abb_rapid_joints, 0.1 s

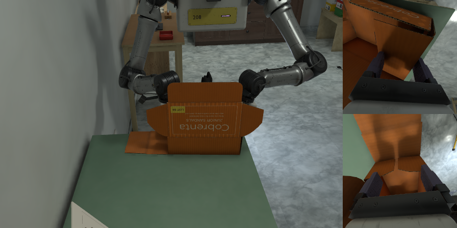R joints 16 22 -25 110 30 -114 127, 433 -205 92, -1 1 -100, -100 6 1, 93. L joints 38 28 -63 105 47 -74 60, 461 39 93, 17 -37 -91, 8 93 -36, 70. Torso joints 410. Base. Camera 1487 -194 783, -85 0 -53, 2 100 -4
T_ROB_R: MoveAbsJ [16.5,21.9,-25.3,110.1,29.8,-114.1,126.8], vmax, fine, tool0;
T_ROB_R: g_MoveTo 92.7;
T_ROB_L: MoveAbsJ [38.0,27.6,-62.6,105.3,47.4,-74.5,60.3], vmax, fine, tool0;
T_ROB_L: g_MoveTo 69.7;
Set_torso [410.2];
Set_base [0.0,0.0,0.0];

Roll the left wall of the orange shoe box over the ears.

T_ROB_R: MoveAbsJ [16.1,21.8,-25.6,108.8,29.8,-113.2,126.5], vmax, fine, tool0;
T_ROB_R: g_MoveTo 94.0;
T_ROB_L: MoveAbsJ [41.3,24.6,-65.9,102.6,46.3,-83.1,61.4], vmax, fine, tool0;
T_ROB_L: g_MoveTo 60.7;
Set_torso [409.3];
Set_base [0.1,0.0,0.0];
